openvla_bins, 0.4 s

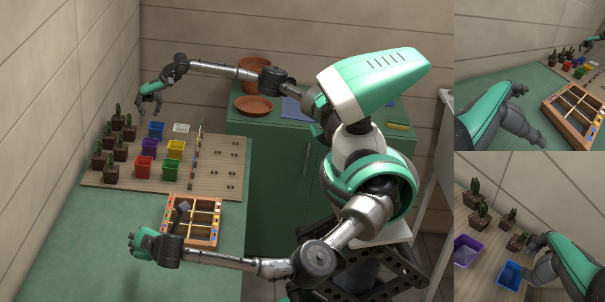R -277 -139 2076, -8 84 53, -99 -12 5, 26, tips 15 26 124, 23 67 125, 6 67 125, -10 40 66, -21 39 60. L -168 232 1475, 23 29 93, 91 27 -31, 96, tips 15 12 123, 21 -106 124, 4 -106 125, -13 -107 122, -28 -104 102. Base. Camera 1964, 7 -85 -52

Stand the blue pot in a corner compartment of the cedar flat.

127 139 134 128 128 128 71 128 128 128 128 128 128 128 128 128 128 128 128 128 128 128 128 128 128 128 128 128 255 128 128 128 128 128 128 128 128 128 128 128 128 128 128 128 128 128 128
